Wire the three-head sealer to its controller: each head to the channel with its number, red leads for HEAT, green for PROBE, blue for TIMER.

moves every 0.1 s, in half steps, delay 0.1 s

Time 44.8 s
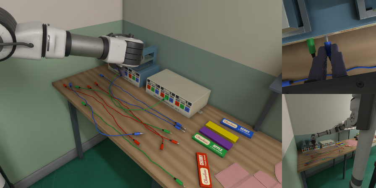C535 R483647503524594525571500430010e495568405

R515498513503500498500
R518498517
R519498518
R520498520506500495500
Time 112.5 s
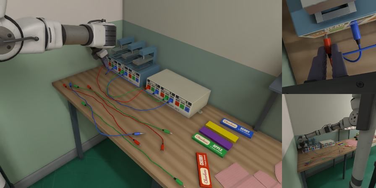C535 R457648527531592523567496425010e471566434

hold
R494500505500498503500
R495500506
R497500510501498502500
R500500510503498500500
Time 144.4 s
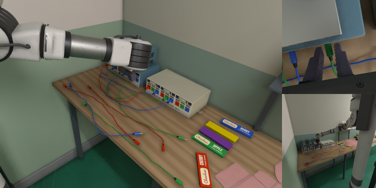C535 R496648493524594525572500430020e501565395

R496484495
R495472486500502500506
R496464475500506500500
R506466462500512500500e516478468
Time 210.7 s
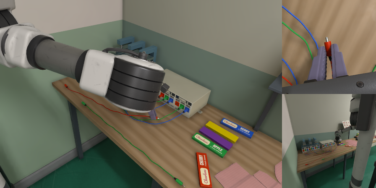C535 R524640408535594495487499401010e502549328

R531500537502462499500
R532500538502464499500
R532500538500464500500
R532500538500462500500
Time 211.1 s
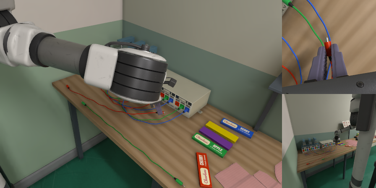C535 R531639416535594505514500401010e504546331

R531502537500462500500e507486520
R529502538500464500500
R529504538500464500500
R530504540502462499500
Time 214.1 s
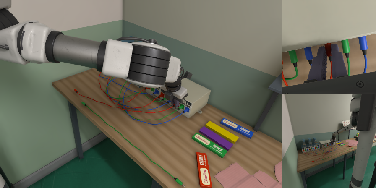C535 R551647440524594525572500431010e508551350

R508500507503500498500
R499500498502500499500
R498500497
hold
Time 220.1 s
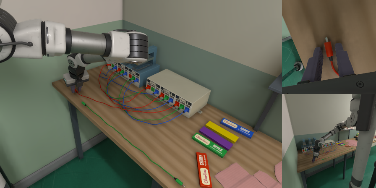C535 R424657470479594528581500559023e499563401

R500500500500500500477
hold
hold
hold
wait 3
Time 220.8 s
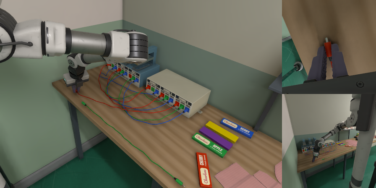C535 R424657470479594528581500559010e499563401

hold
R500486500e501484504
R503472500500502500500
R510460503500506500500
R519454508500512500500
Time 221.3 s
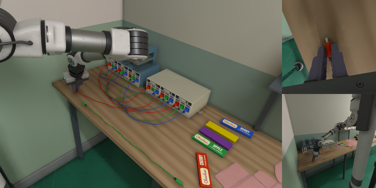C535 R424654470479594529581500559010e500560401

R537458515497524500500
R551466521500532500500
R558472523500536500500e510486480
R559474525500538500500
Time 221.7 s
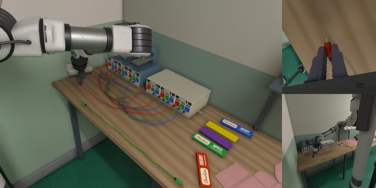C535 R431645473484594531589500545010e502556397

R559478525500540500500
R561484524500540500500
R561488524500540500500
R561492524500538500500e502500493
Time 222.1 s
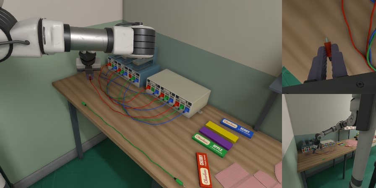C535 R444640478493594534598501518010e504555393

R561494524500538500500e500502497
R561498524500540500500e500506497
R560500522500540500500e498508501
R560502522502538499500e496508505
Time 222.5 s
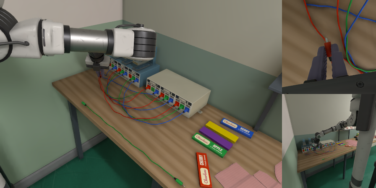C535 R458639483503594534599501488010e504556392

R560502522500538497500
R560504522500538500500
R561504521500538500500
R561506521500540500500e494508512
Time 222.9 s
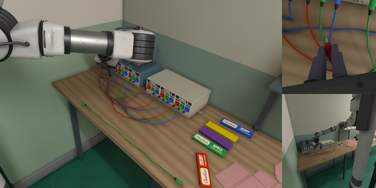C535 R470640488513594532592500461010e503558393

R559506521500538500500e494504515
R553508520500534500500
R545516519500528500500
R536526518502518499500
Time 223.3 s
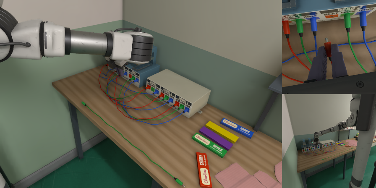C535 R483641492521594527577500437010e502560396

R524530515500508497500
R513526510
R505514506
R501504502
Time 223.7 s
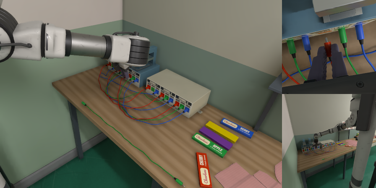C535 R489647495525594525572500430010e500564399

R500500500
hold
hold
R502500503
R504500505
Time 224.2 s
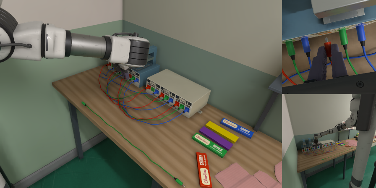C535 R489648496525594525572500430010e500565399

R505498506
R506498508
R508500507
R508500507
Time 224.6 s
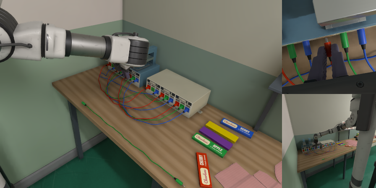C535 R490647497525594525572500430010e499565400

R509500508e499492506
R511500511502502499500
R515500513505502496500
R515500513
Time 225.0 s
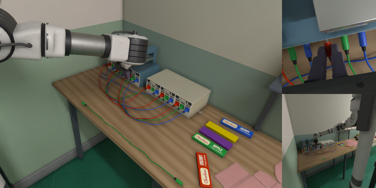C535 R490647498524594524571500430010e499564401

R518500517
R519500518506500495500
hold
hold
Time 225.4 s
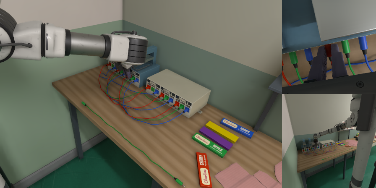C535 R491648498525594524571500430010e499564401

R506500505502498499500
R499500498501500502500
R498500497501500502500
hold
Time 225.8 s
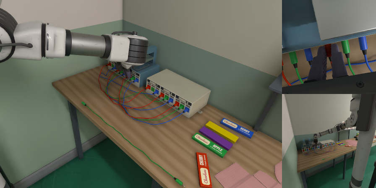C535 R491648498524594525571500430010e499564401

hold
R500498500
hold
hold
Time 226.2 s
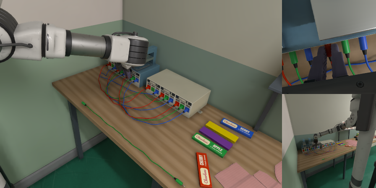C535 R491647498524594525571501430010e499564400

hold
R500500500
hold
hold
hold
R500500500500500500510
R500500500500500500507
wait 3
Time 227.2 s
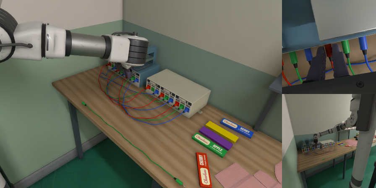C535 R491647498524594525571500430013e499565400

hold
R499498498
R495486494
R490474490500498500506
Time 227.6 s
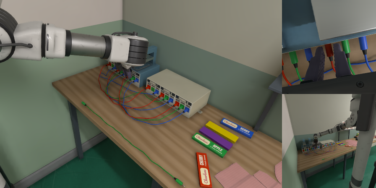C535 R491647498524594525571500430017e499564400

R484466482500494500500
R477466477500488500500
R471476472500478500500e515480473
R466490466499468498500e516482468
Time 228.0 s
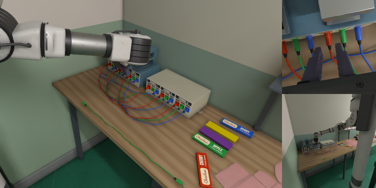C535 R488641495523594526575501433023e501561397

R462498461499464498500e516484462
R461500459500464500500
R461500459498462501500
R461500459498462501500
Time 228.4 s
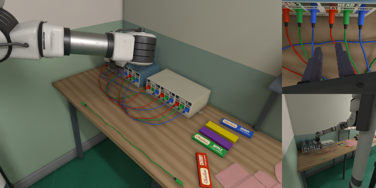C535 R480639487516594531589500454023e505558389

R461500459500462500500e510484470
R460500458500462500500
R460500458500462500500
R460500458500464500500
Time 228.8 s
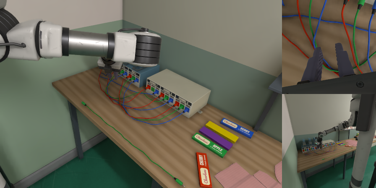C535 R472639478507594534598500481023e507555382

R460500458500464500500
R460500458498462501500e506478478
R460502458498462501500e505476481
R462506456500462500500e502482486
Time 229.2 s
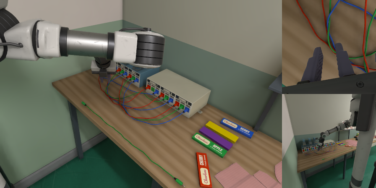C535 R463639469497594535600500509023e508552376

R460508458500462500500
R462508456500462500500
R462510456500464500500
R462512456500464500500
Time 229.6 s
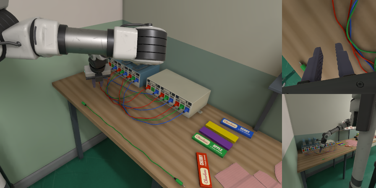C535 R454641459488594533593500537023e509549372

R459514456500462500500e498486504
R462516456500462500500
R465516461500466500500
R472514466498472501500
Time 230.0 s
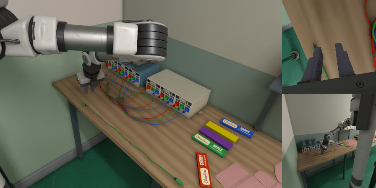C535 R446643450479594529580499561023e509546371

R480508477497482500500
R487504487500490500500
R495502494500494500500
R499500498500498500500
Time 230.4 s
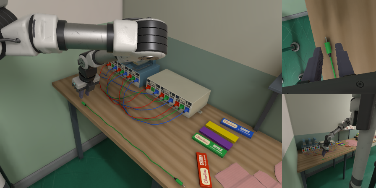C535 R442645445475594525570500571023e509545372

hold
R500500500
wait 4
R500508497
R499518496
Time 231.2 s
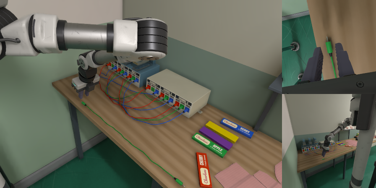C535 R441646444475594524569500572023e509545372

R499528496
R500534497
R502534499
R499530498
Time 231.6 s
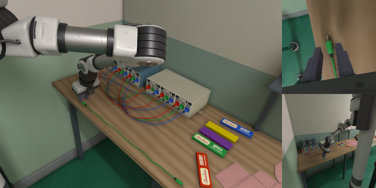C535 R441651443475594524569500572023e509550372

R500524500
R500520500
hold
hold
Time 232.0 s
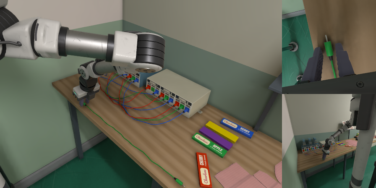C535 R441656443475594524569500572023e508554373

R500500500
R500500500500500500477
hold
hold
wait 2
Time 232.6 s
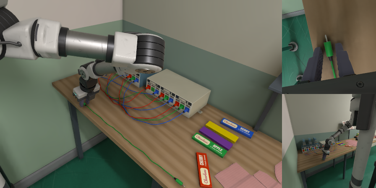C535 R441657443475594524569500573023e508555373

hold
hold
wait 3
R500488500
R500474500e502472506
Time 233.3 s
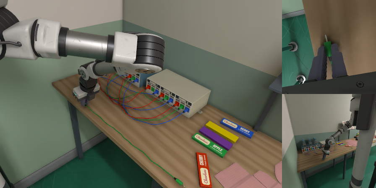C535 R441657443475594524569500573010e508555373

R502462509500504500500e504466505
R502456519498510501500
R507462535500520500500
R509472551500528500500
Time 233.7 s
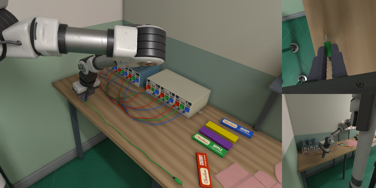C535 R442650445476594525572500570010e509549373

R512476561500534500500
R513474563501536502500
R514476565501536502500
R514480565500538500500
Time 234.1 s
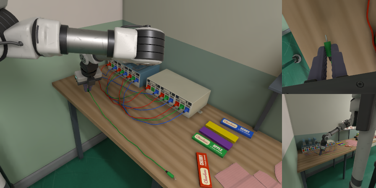C535 R444644457482594530586500551010e508552377

R513486563500538500500e490514540
R513490563500536500500
R516492563502536499500
R514492565502538499500
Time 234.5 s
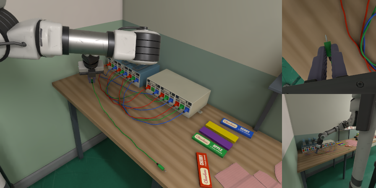C535 R447640471490594533597501526010e506555385

R513496563500538500500
R513500563500536500500
R513500563500536500500e478514550
R513500563500538500500e476510551
